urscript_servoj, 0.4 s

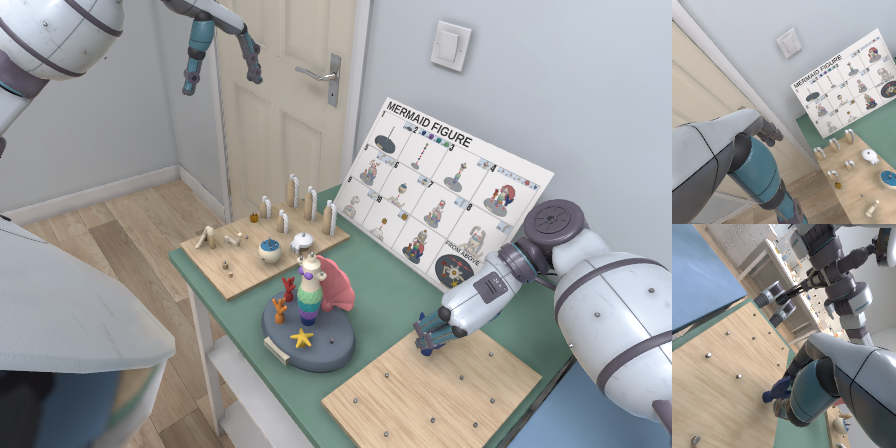R joints 119 27 -83 82 132 -97 -124, 685 21 58, -9 40 -91, -99 6 12, 11, tips 21 36 153, 23 80 155, 9 55 93. L joints 89 78 -12 105 80 -97 17, 637 563 330, 0 0 -100, -100 0 0, 119, tips 21 14 152, 30 -130 154, 6 -130 154. Torso joints 287. Camera 239 -167 609, 57 56 -60, 74 -67 8
servoj([2.0689, 0.4667, -1.4553, 1.4318, 2.3069, -1.6910, -2.1601]) # right
rq_move(232) # right
set_thumb([0.021, 0.036, 0.153]) # right
set_index([0.023, 0.080, 0.155]) # right
set_middle([0.009, 0.055, 0.093]) # right
servoj([1.5481, 1.3605, -0.2125, 1.8270, 1.3913, -1.6893, 0.2967]) # left
rq_move(0) # left
set_thumb([0.021, 0.014, 0.152]) # left
set_index([0.030, -0.130, 0.154]) # left
set_middle([0.006, -0.130, 0.154]) # left
set_torso([0.287])

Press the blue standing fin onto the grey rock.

servoj([2.0631, 0.4630, -1.4561, 1.4259, 2.3030, -1.6958, -2.1671]) # right
set_index([0.023, 0.079, 0.155]) # right
